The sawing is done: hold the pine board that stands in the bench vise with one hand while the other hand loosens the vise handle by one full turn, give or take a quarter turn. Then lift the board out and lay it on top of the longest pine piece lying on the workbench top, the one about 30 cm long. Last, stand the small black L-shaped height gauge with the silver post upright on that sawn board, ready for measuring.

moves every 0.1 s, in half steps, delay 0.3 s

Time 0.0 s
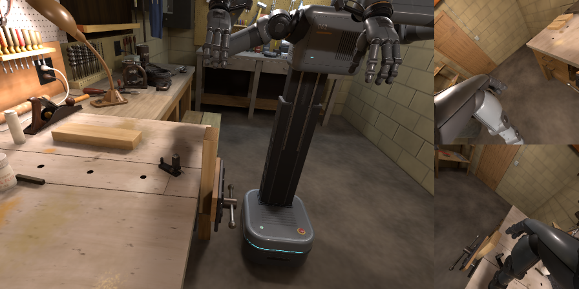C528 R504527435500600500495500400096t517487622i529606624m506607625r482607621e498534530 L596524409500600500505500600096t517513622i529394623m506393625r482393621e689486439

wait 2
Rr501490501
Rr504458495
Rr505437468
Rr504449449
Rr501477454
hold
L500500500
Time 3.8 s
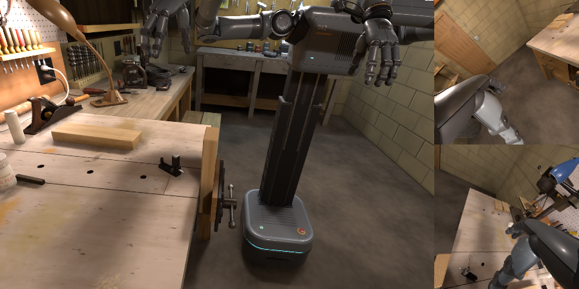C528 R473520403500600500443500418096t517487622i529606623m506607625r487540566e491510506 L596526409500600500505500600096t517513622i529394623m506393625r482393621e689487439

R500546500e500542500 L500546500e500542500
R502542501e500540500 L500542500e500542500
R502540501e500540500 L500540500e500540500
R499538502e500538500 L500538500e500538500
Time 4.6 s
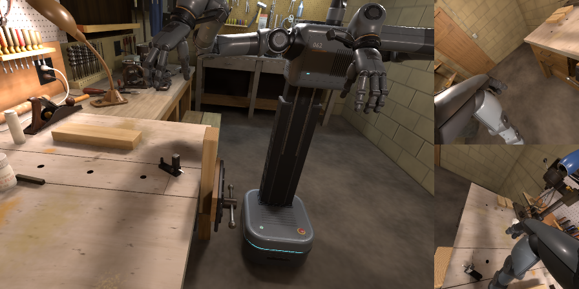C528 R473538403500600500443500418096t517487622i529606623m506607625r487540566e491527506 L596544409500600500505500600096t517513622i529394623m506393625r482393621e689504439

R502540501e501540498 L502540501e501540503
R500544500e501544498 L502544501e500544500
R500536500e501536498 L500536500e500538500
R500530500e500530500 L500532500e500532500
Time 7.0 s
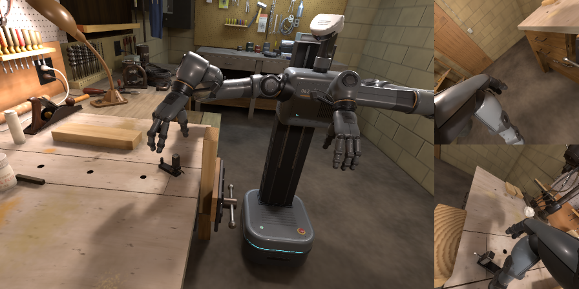C528 R473581403500600500443500418096t517487622i529606623m506607625r487540566e491572506 L596587409500600500505500600096t517513622i529394623m506393625r482393621e689549439

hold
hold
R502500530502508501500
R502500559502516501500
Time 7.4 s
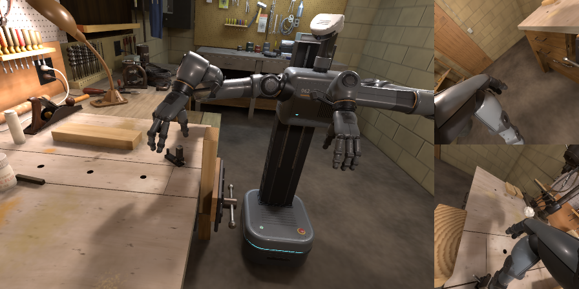C528 R473581403500600500443500418096t517487622i529606623m506607625r487540566e491572506 L596587409500600500505500600096t517513622i529394623m506393625r482393621e689549439

R502500566500516500500
R501500560500514500500
R502500537501510498500
hold
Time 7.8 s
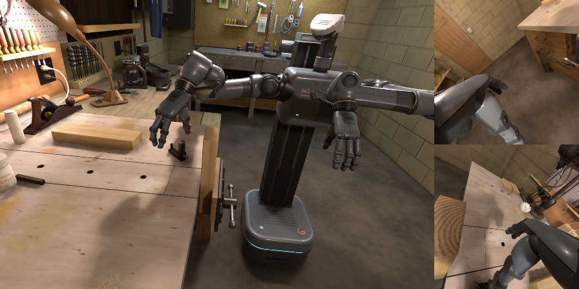C528 R473581411499600500437500422096t517487622i529606623m506607625r487540566e490573511 L596587409500600500505500600096t517513622i529394623m506393625r482393621e689549439

hold
R500502500502500501500
hold
hold
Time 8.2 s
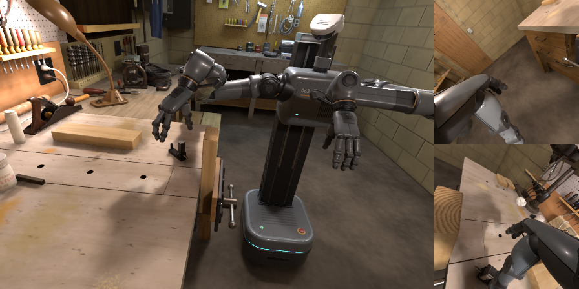C528 R473581418500600500433500426096t517487622i529606623m506607625r487540566e490577516 L596587409500600500505500600096t517513622i529394623m506393625r482393621e689549439

Re495474511
Re492450526
R500498500e494436532
Re497440527
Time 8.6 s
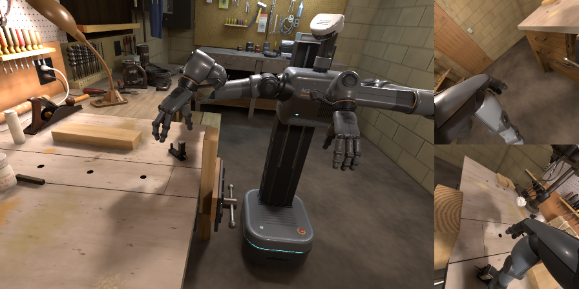C528 R473581418500600501433500426096t517487622i529606623m506607625r487540566e490577516 L596587409500600500505500600096t517513622i529394623m506393625r482393621e689549439

Re500448522
R500498500e502450518
Re504454519
Re506458513
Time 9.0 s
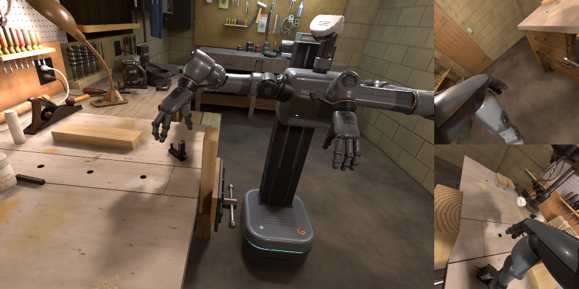C528 R473581418500600501433500426096t517487622i529606623m506607625r487540566e489565522 L596587409500600500505500600096t517513622i529394623m506393625r482393621e689550439

Re506464506
hold
hold
hold
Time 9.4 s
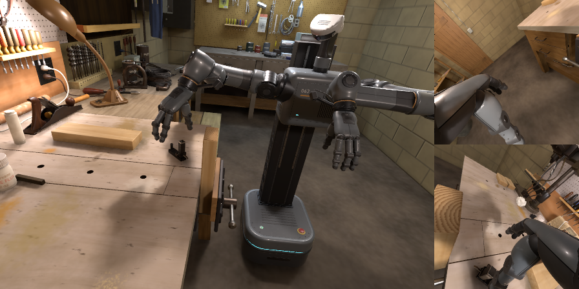C528 R473581418500600501433500426096t517487622i529606623m506607625r487540566e490554525 L596587409500600500505500600096t517513622i529394623m506393625r482393621e689549439

Lt500489502i501493497m500511501r501507501
Lt498484502i501494497m500515501r501514503
Lt498469503i501494497m500514501r501514503
Lt499467500i501494497m500514499r501514501
Lt502467497i501494497m500514499r501514501
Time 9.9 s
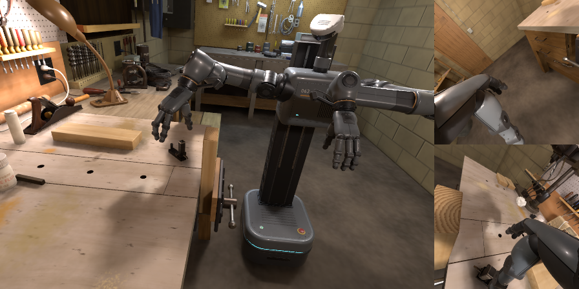C528 R473581418500600501433501426096t517487622i529606623m506607625r487540566e490552525 L596587409500600500505500600096t517510623i529393623m506396625r482395621e689549439

Lt504468493i501494497m500514498r501514500
Lt505473492i501494497m500514497r501514499
Lt504479493m500513496r501514498
Li501494497m500513496r501514497
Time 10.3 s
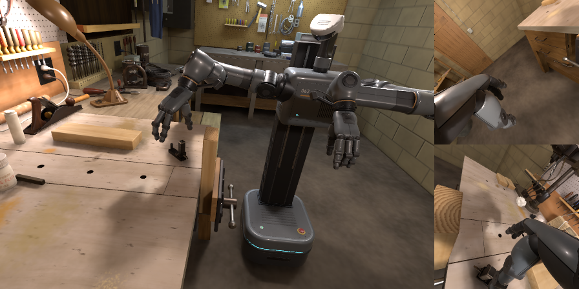C528 R473581418500600501433500426096t517487622i529606623m506607625r487540566e490552525 L596587409500600500505500600055t516473624i530388621m506416625r484414624e689549439

Lt501495498i501494497m500512495r501513496
Li501494496m500512494r501513496
Li501495497m500511494r501513495
R500500500498500499500 L497502501i501494496m500511493r501512494
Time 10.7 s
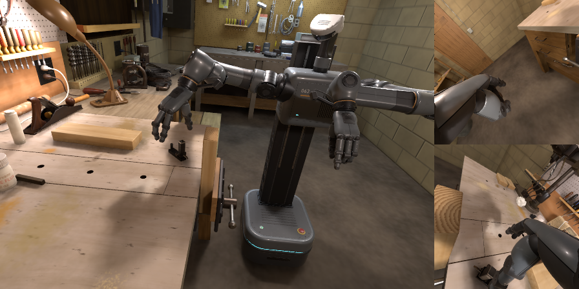C528 R473581418500600501433500426096t517487622i529606623m506607625r487540566e490552525 L596587409500600500505500600020t521445616i530383618m506433621r486432622e689549439

R503502495496496492500 L488512500499506502500m500510492r501512494
R505506492494490484500e499504504 L479524498498514506500i501495496m500510492r501511493
R507510490491486477500e499506504 L469534496497518508500i501495496m500509492r501511492
R509510487487484472500 L462542496496522509500i501495496m500508491r501510492
